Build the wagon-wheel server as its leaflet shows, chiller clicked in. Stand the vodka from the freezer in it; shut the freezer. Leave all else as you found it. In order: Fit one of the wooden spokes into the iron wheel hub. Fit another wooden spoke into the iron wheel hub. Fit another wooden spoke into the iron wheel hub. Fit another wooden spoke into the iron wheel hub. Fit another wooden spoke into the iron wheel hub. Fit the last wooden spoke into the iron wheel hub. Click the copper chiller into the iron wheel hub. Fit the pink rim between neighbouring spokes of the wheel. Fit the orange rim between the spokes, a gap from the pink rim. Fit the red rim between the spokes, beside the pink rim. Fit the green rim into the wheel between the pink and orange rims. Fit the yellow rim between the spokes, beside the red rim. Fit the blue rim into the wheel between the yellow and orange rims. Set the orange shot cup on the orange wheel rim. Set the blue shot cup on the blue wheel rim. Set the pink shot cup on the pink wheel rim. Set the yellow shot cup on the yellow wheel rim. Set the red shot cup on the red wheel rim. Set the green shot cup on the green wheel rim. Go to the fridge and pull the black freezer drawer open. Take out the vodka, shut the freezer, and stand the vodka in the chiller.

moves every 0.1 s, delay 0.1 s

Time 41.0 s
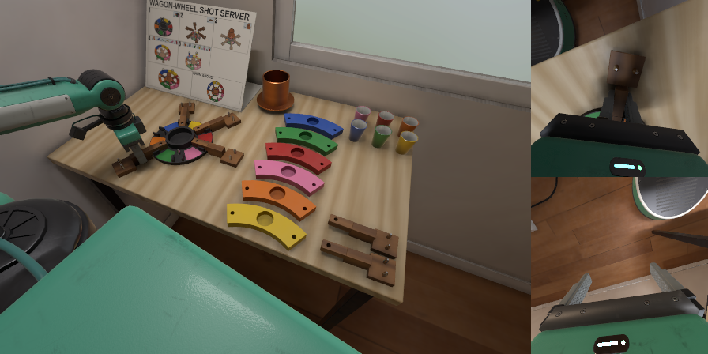C550 R638590230500600500415500553110e623517140 L412628374500600500441500581019e355553302 E532550

hold
L500501499500500499527
hold
hold
hold
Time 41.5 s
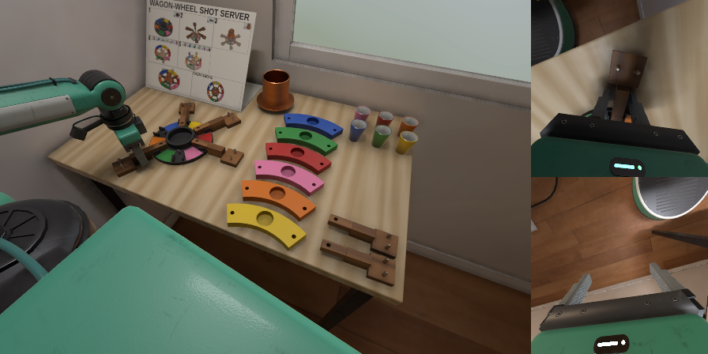C550 R638590231500600500415500553110e623517140 L412628374500600500441500581046e355553303 E532550

L499497499
L499488499
L500476499e498502495
L502463498e498504495
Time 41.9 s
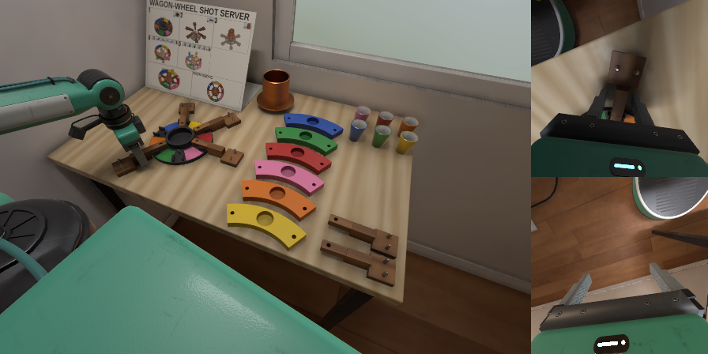C550 R638589230500600500415500553110e623517140 L412626374501600500441500581046e355553302 E532550

L507456495500502500500e500503498
L523466487500505500500e501502504
L540482477500508500500e504502511
L550494473500511500500e507501519
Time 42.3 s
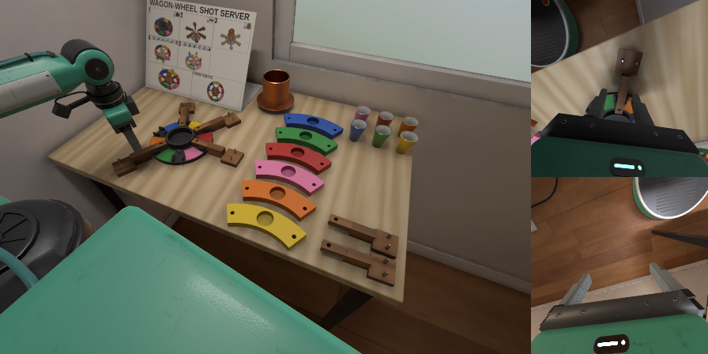C550 R638589231500600500415500553110e623517140 L416611372501600500444500583046e355554301 E532550

L551501471500511500500e509502523
L551503471500511500500
L551503471499511500500
L552503471499511500500
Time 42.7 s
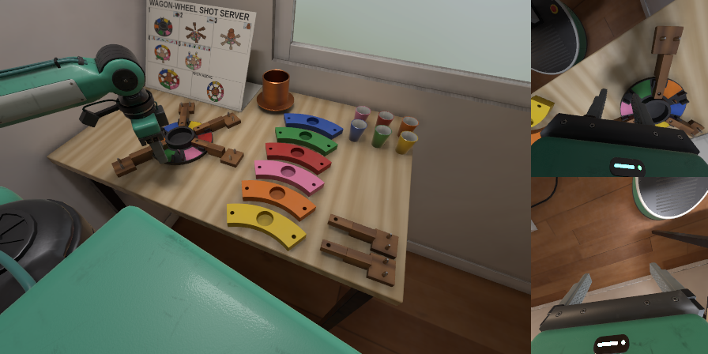C550 R638590231500600500415500553110e623517140 L438610360500600501458500591046e358555311 E532550

L553504471500511499500
L553503471500511499500
L551503471500511500500
L551503472500511500500
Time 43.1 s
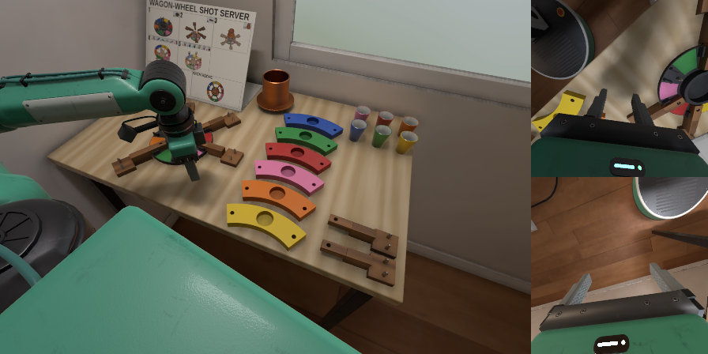C550 R638590230500600500415500553110e623517140 L461612347500600500473500596046e369556329 E532550

L552503472499511499500e551504550
L552503471499511499500e558503548
L551503471500511500500e564502546
L551503471500511500500e568505541
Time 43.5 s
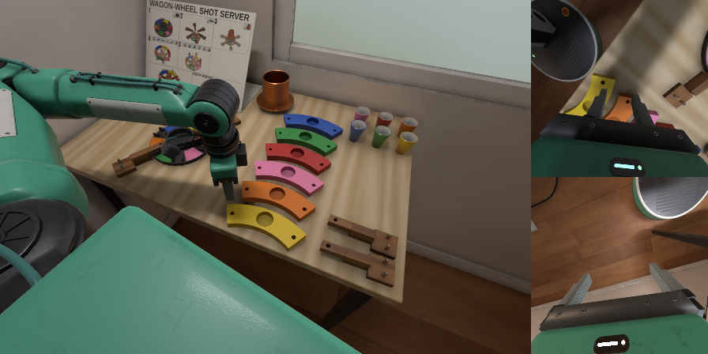C550 R638590230500600500415500553110e623517140 L483614335500600500490500599046e391559351 E532550

L552502472500511499500
L551502472500511499500
L551504471500511500500
L551503471500511500500
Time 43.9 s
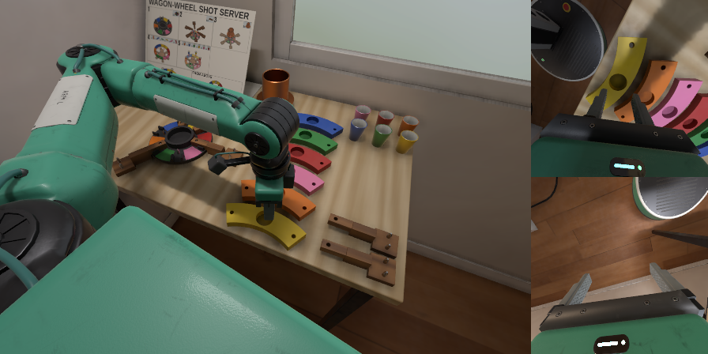C550 R638589230500600500415500553110e622517140 L505614322500600500506500600046e423560366 E532550

L551503471499511499500
L551503472499510499500e568502501
L550503473500510499500
L546502474500510499500
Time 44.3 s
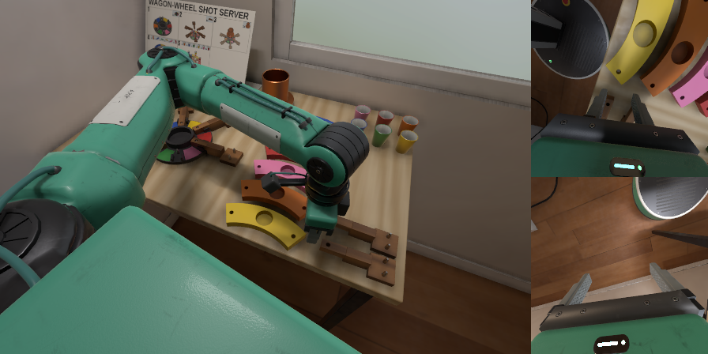C550 R638589230500600500415500553110e622517140 L528616309500600500522501598046e456562369 E532550

L540502477500509499500
L530501483500507499500
L519501489500505499500
L509500495
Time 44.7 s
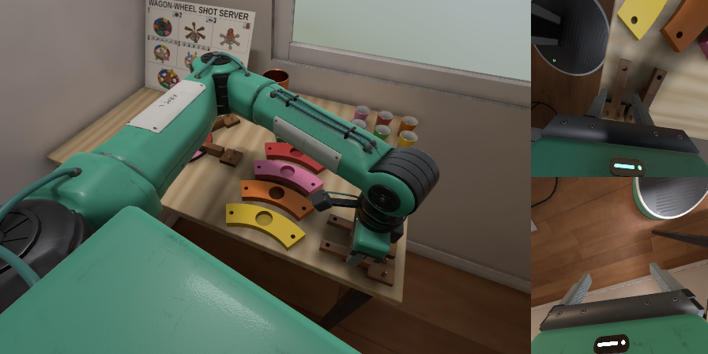C550 R637590230500600500415500553110e622517140 L545617299500600500535500594046e478564364 E532550

hold
L499499500
hold
hold
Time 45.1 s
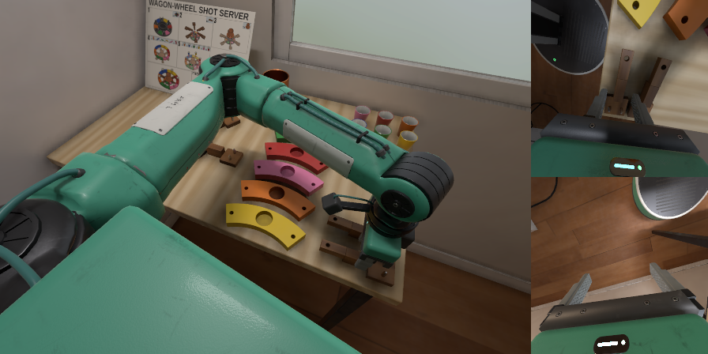C550 R637589230500600500415500553110e622517140 L548618298500600500537500593046e481564363 E532550

hold
L498500500
hold
hold
L498499500
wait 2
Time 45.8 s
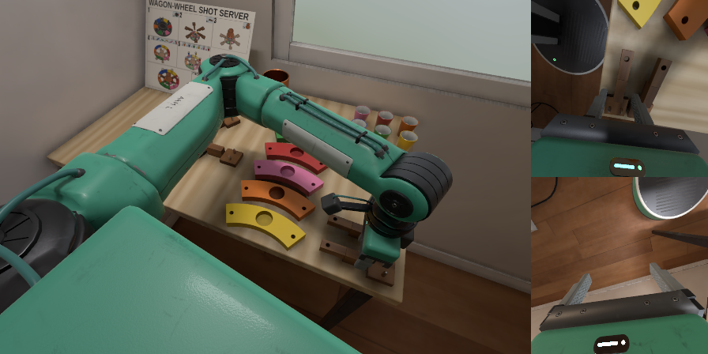C550 R637589230500600500415500553110e622517140 L548618298500600500537500593046e481564364 E532550

L499506501
L500512502500501501500
L500516501
L500516500
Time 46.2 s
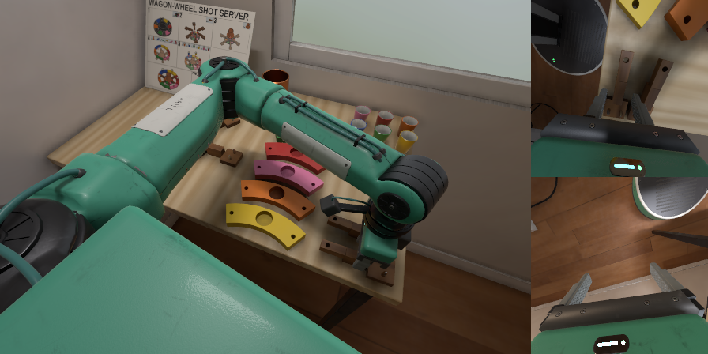C550 R637589230500600500415500553110e622517140 L548620299500600500537500593046e481566363 E532550

L499514500
L498512500500500499460
L499506500500500499460
L499501499500500500469
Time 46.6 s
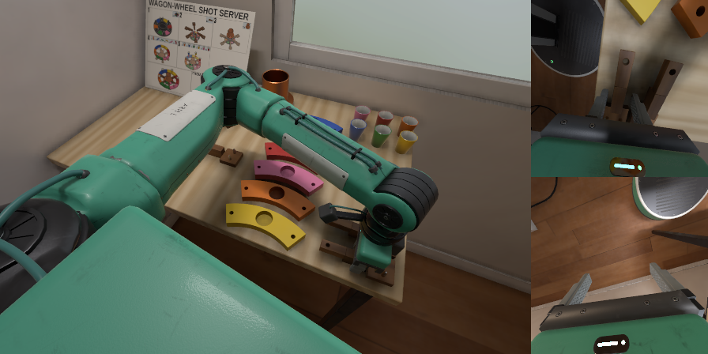C550 R637589230500600500415500553110e622517140 L548627299500600500538500593031e480569363 E532550

hold
L499498500
L498489500
L496479501
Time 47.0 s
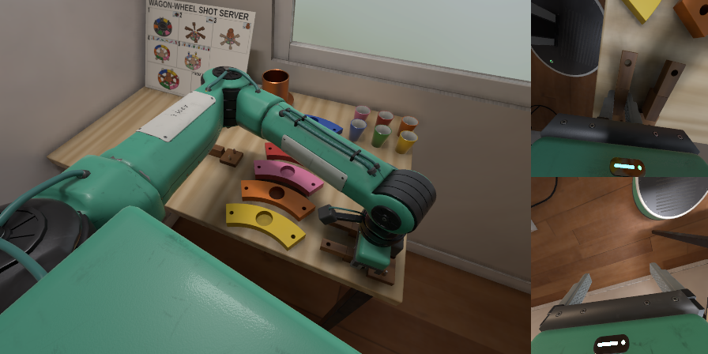C550 R637590230500600500415500553110e622517140 L548627299500600500538501593019e480570363 E532550

L484474508500504500500
L470475516500508500500e468482510
L458484523500511500500e450485513
L450494527500514500500
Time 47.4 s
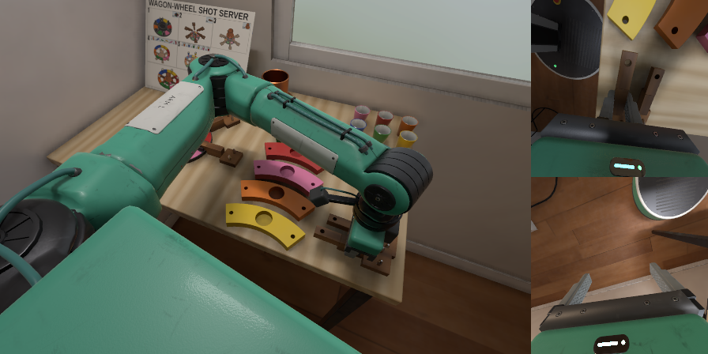C550 R637590230500600500415500553110e621517140 L542618303500600500543500590019e473564366 E532550

L448499528500515500500
L448499528500514500500
L448499528501514501500
L448499529501515501500
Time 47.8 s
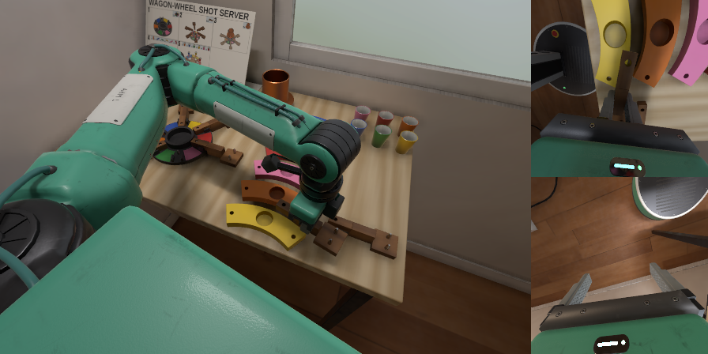C550 R638589230500600500415500553110e622517140 L521616315500600499561500579019e444561369 E532550

L448499529500515500500
L448499528500514500500e426493476
L448499528501514500500
L448499529501515501500
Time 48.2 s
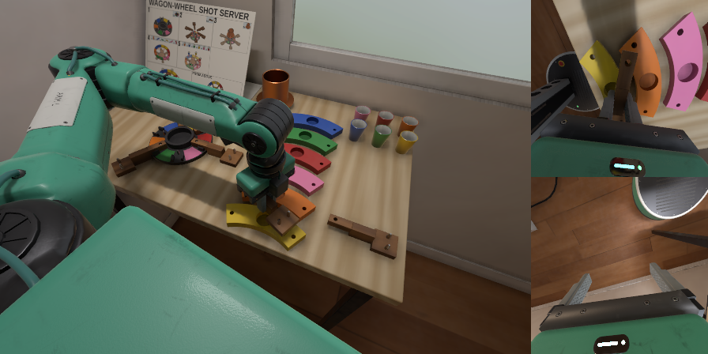C550 R638589230500600500415500553110e622517140 L499616328500600499577500564019e411560362 E532550

L448499528500515501500
L448498529500514500500
L448498529501514500500
L449499528501515501500
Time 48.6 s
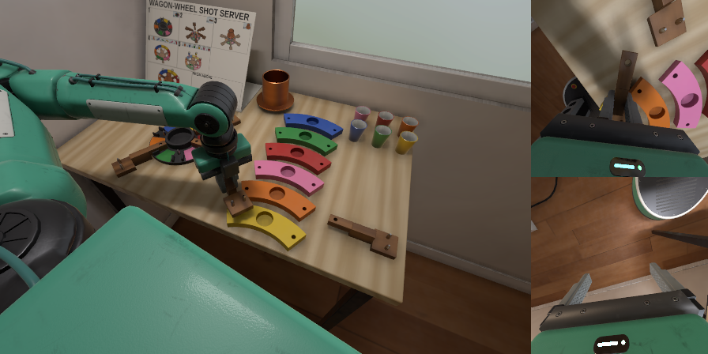C550 R638590230500600500415500553110e622517140 L474616342500600500590500544019e377557339 E532550

L449499528500515501500
L449499528500515500500
L453499526501514500500
L458499522501512500500e482499471
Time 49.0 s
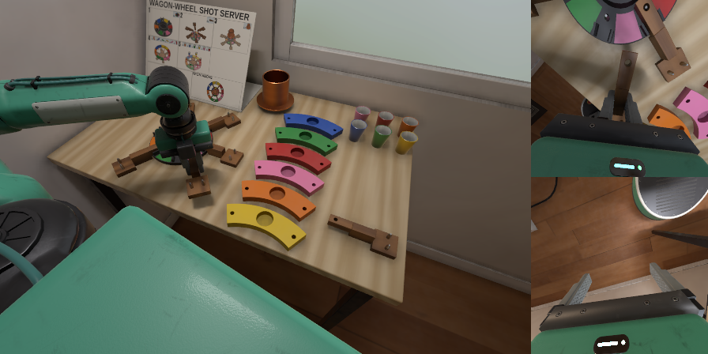C550 R638590230500600500415500553110e623517140 L454616353500600499597500525019e366556324 E532550

L469499517500509501500e489500481
L480498511500506501500e494500490
L491499505e497500496
hold
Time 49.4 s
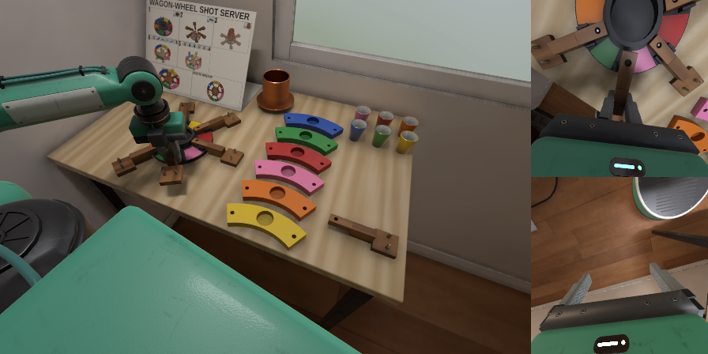C550 R638589230500600500415500553110e623517140 L441615362500600500599500512019e360555315 E532550

L500499499
hold
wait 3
L501499499
hold
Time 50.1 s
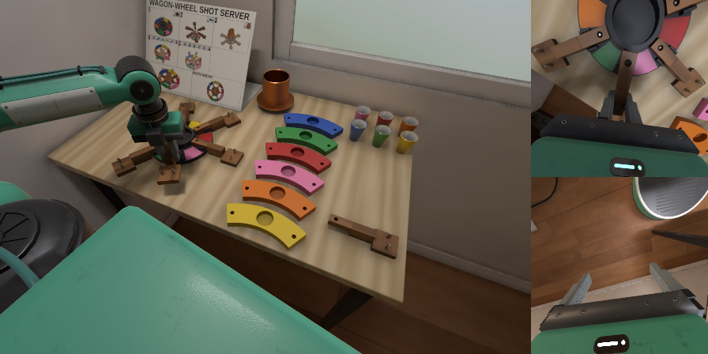C550 R638589230500600500415500553110e623517140 L440616362499600500599501511019e360555315 E532550

hold
hold
L500507498
L500516498
L500518498
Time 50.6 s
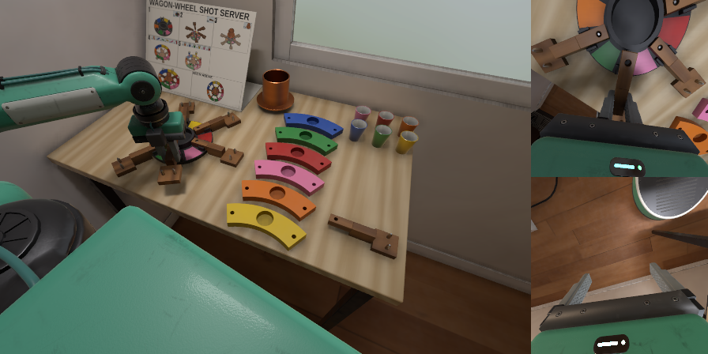C550 R638589230500600500415500553110e623517140 L440617362499600500599501511019e360555315 E532550

L500516499
L500513499
L500511499
L500509499
